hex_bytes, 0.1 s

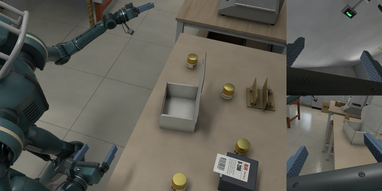R -137 851 568, 37 7 93, 85 -42 -31, 110. L 40 760 1324, 93 -28 24, -8 48 87, 110. Base. Camera 1001, 1 72 69, 100 -1 0

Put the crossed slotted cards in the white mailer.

8008008008008008000007B56FA8DA8B570FA6A000800800800
